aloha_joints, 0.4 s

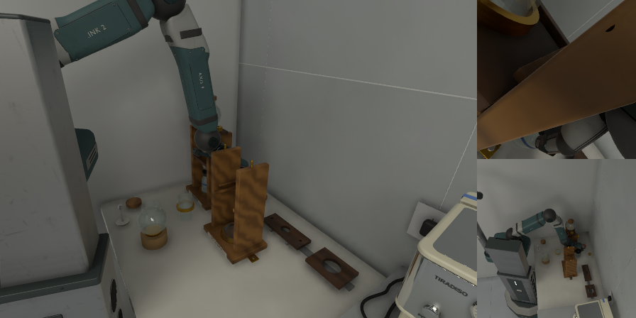R joints 73 53 116 -30 -11, 222 -497 83, -9 -10 -99, 44 -90 5, 45, tips 15 16 124, 21 76 125, 4 77 125. Torso joints 709. Base. Camera -520 -253 540, 87 -28 -41, -29 -96 4
[1.272, 0.927, 2.023, -0.515, -0.192, 0.47, 0.015, 0.016, 0.124, 0.021, 0.076, 0.125, 0.004, 0.077, 0.125, 0.709, 0.000, 0.000, 0.000]

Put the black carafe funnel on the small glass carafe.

[1.272, 0.928, 2.023, -0.517, -0.192, 0.52, 0.015, 0.013, 0.125, 0.021, 0.079, 0.125, 0.004, 0.080, 0.125, 0.709, 0.000, 0.000, 0.000]
